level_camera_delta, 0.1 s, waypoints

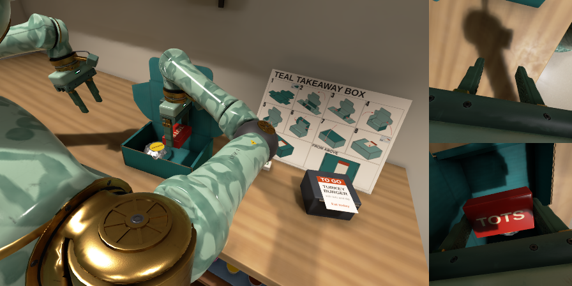R -88 406 576, 0 100 0, -34 0 -94, 89. L -365 351 641, 21 97 9, -35 17 -92, 50. Base. Camera 523, 4 60 80, 100 -6 0

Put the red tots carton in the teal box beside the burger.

R500560500500500500499 L500500500500501500500
